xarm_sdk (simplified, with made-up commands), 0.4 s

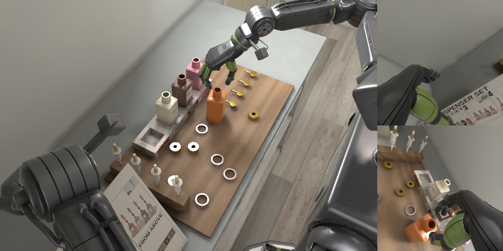R 471 -245 178, -1 1 -100, 79 62 0, 43, tips 15 18 124, 24 76 125, 6 76 125, -10 40 66, -21 39 60. L 467 354 411, 0 0 -100, -100 0 0, 96, tips 15 12 123, 21 -106 124, 4 -106 125, -13 -107 122, -28 -104 102. Base. Camera 158 455 920, 32 -54 -78, -86 -51 -1
right.set_servo_cartesian([471.0, -245.0, 177.6, -179.9, -0.5, 128.2])
right.set_gripper_position(383)
right.move_thumb(14.7, 17.8, 124.2)
right.move_index(23.8, 75.7, 125.4)
right.move_middle(6.3, 76.3, 124.9)
right.move_ring(-9.9, 40.3, 65.8)
right.move_little(-21.4, 39.0, 59.7)
left.set_servo_cartesian([467.0, 354.2, 411.2, 179.9, -0.1, -89.9])
left.set_gripper_position(850)
left.move_thumb(15.0, 12.0, 123.1)
left.move_index(21.1, -105.7, 124.2)
left.move_middle(4.0, -106.2, 125.3)
left.move_ring(-12.6, -106.9, 121.5)
left.move_little(-28.2, -104.4, 102.2)
base.move(0.0, 0.0, 0.0)

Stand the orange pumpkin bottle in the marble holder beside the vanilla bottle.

right.set_servo_cartesian([470.9, -245.3, 160.7, -179.8, -0.6, 128.0])
right.set_gripper_position(313)
right.move_thumb(15.3, 22.3, 124.2)
right.move_index(23.8, 73.7, 125.4)
right.move_middle(6.3, 74.8, 124.9)
right.move_ring(-9.9, 40.4, 65.7)
right.move_little(-20.9, 39.1, 59.1)
left.set_servo_cartesian([467.0, 354.2, 411.2, 179.9, -0.2, -89.9])
left.move_thumb(15.0, 11.9, 123.1)
base.move(0.0, 0.1, 0.0)
